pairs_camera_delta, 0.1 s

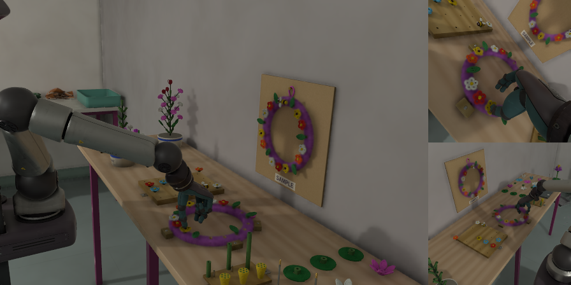R -61 216 1120, -5 97 24, 66 -15 73, 39, tips 15 19 124, 23 73 126, 6 72 125, -10 41 66, -21 39 60. Base. Camera 557, 3 -96 -26

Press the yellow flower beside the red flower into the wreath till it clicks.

position x=+0 y=-6 z=-2 rotation rx=+1.5 ry=+0.1 rz=-1.0 grip=-8 thumb thumb_x=+1 thumb_y=+8 thumb_z=+0 index index_x=+0 index_y=+0 index_z=+0 middle middle_x=+0 middle_y=+0 middle_z=+0 ring ring_x=+0 ring_y=+0 ring_z=+0 little little_x=+1 little_y=+0 little_z=+0 | base forward=+0 left=+0 turn_left=+0.0
